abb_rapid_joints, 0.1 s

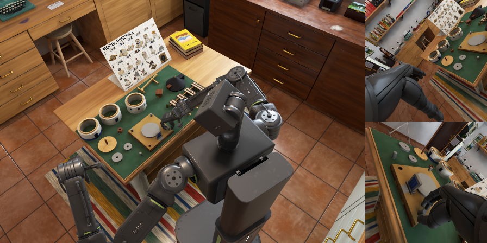R joints 84 23 -114 98 49 -38 52, 500 18 49, -1 -3 -100, 70 72 -2, 20, tips 13 23 104, 20 55 105, 6 56 106, -8 35 51, -18 33 45. L joints -64 62 92 127 89 -80 9, 320 469 302, 0 0 -100, -100 0 0, 81, tips 13 10 103, 18 -89 104, 3 -90 105, -11 -90 102, -24 -88 86. Torso joints 686. Base. Camera -295 353 1226, 53 -29 -80, -51 -86 -3
T_ROB_R: MoveAbsJ [84.3,23.4,-113.9,98.4,48.9,-38.4,52.3], vmax, fine, tool0;
T_ROB_R: g_MoveTo 20.0;
T_ROB_R: Set_thumb [12.6,22.7,104.5];
T_ROB_R: Set_index [19.8,54.9,105.3];
T_ROB_R: Set_middle [5.7,55.7,105.8];
T_ROB_R: Set_ring [-8.0,35.1,50.9];
T_ROB_R: Set_little [-18.0,32.6,45.5];
T_ROB_L: MoveAbsJ [-64.3,61.8,92.0,126.9,89.3,-80.4,8.8], vmax, fine, tool0;
T_ROB_L: g_MoveTo 80.6;
T_ROB_L: Set_thumb [12.6,10.4,103.3];
T_ROB_L: Set_index [17.7,-89.0,104.2];
T_ROB_L: Set_middle [3.4,-89.5,105.2];
T_ROB_L: Set_ring [-10.5,-90.1,102.1];
T_ROB_L: Set_little [-23.7,-87.9,85.7];
Set_torso [686.4];
Set_base [0.0,0.0,0.0];

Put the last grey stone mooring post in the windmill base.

T_ROB_R: MoveAbsJ [85.1,23.6,-113.8,99.1,49.7,-38.8,52.1], vmax, fine, tool0;
T_ROB_R: g_MoveTo 21.3;
T_ROB_R: Set_thumb [12.6,21.6,104.5];
T_ROB_R: Set_index [19.8,56.0,105.3];
T_ROB_R: Set_middle [5.7,56.5,105.9];
T_ROB_R: Set_ring [-8.1,35.1,52.7];
T_ROB_R: Set_little [-17.5,32.9,48.0];
Set_base [0.0,0.1,0.0];
